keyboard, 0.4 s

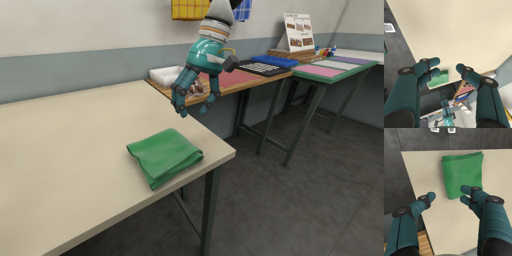R 3 173 333, -25 95 -16, -79 -30 -53, 48, tips 0 -33 145, 12 32 147, -12 32 147. L -306 135 128, 15 86 48, -53 -34 78, 30, tips 0 24 146, 12 -23 147, -12 -23 147. Base. Head -33 34. Camera 1060, 0 56 83, 100 0 0

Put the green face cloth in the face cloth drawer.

R> a4 f11 s3 q1
